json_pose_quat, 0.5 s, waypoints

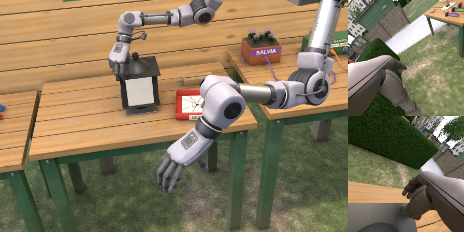R 551 -360 232, 0 0 -100, 65 76 0, 28, tips 14 24 125, 22 67 125, 5 67 125, -11 40 66, -27 38 59. L 592 425 346, 0 0 -100, -100 0 0, 96, tips 15 12 123, 26 -105 124, 5 -106 125, -16 -106 122, -40 -102 103. Base. Camera 846 1103 1026, -27 -78 -57, -93 36 -4
{"right": {"position": [0.551, -0.360, 0.232], "rotation": [0.000, 0.349, 0.937, 0.001], "gripper": 0.028, "thumb": [0.014, 0.024, 0.125], "index": [0.022, 0.067, 0.125], "middle": [0.005, 0.067, 0.125], "ring": [-0.011, 0.040, 0.066], "little": [-0.027, 0.038, 0.059]}, "left": {"position": [0.592, 0.425, 0.346], "rotation": [0.000, 0.707, -0.707, 0.000], "gripper": 0.096, "thumb": [0.015, 0.012, 0.123], "index": [0.026, -0.105, 0.124], "middle": [0.005, -0.106, 0.125], "ring": [-0.016, -0.106, 0.122], "little": [-0.040, -0.102, 0.103]}, "base": [0.000, 0.000, 0.000]}

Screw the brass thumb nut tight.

{"right": {"position": [0.560, -0.388, 0.232], "rotation": [0.000, 0.350, 0.937, 0.002], "gripper": 0.025, "thumb": [0.015, 0.027, 0.124]}, "left": {"position": [0.592, 0.424, 0.346]}, "base": [0.000, 0.000, 0.001]}
